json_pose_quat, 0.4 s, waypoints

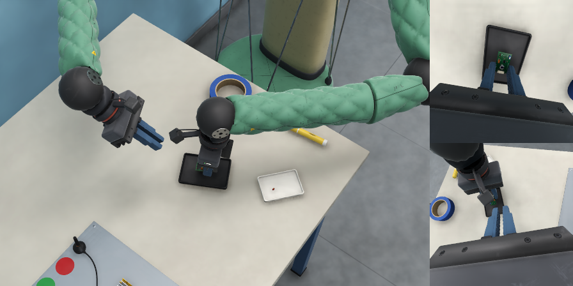R 842 271 179, -35 59 -73, 86 51 0, 8. L 750 343 40, 4 -7 -100, -86 -51 0, 24. Camera 1280 828 1261, -41 -36 -84, -67 75 0
{"right": {"position": [0.842, 0.271, 0.179], "rotation": [0.318, -0.461, -0.808, -0.183], "gripper": 0.008}, "left": {"position": [0.750, 0.343, 0.040], "rotation": [0.021, 0.867, -0.496, 0.037], "gripper": 0.024}}

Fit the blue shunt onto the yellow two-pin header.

{"right": {"position": [0.842, 0.272, 0.179], "gripper": 0.009}, "left": {"position": [0.751, 0.339, 0.020], "rotation": [0.021, 0.867, -0.496, 0.038], "gripper": 0.000}}
